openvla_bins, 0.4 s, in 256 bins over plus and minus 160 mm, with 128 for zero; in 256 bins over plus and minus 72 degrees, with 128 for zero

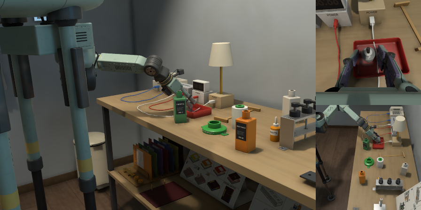R 135 -15 1493, 63 61 48, 45 21 -87, 50. Camera 1166, -5 -97 -25

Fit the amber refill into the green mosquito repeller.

126 124 127 128 128 128 126
